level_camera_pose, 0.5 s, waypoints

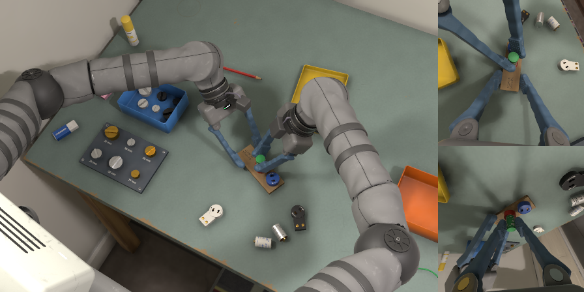R -38 1191 589, -52 85 -7, 12 0 -99, 19. L -68 1218 620, 34 82 -47, -81 0 -58, 42. Camera 1238, -10 88 46, 99 11 0
R491798397448585493512500401019 L483805405534582453419500442042

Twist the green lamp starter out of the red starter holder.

R490794397448585491516500401000 L483805405534582453419500441028
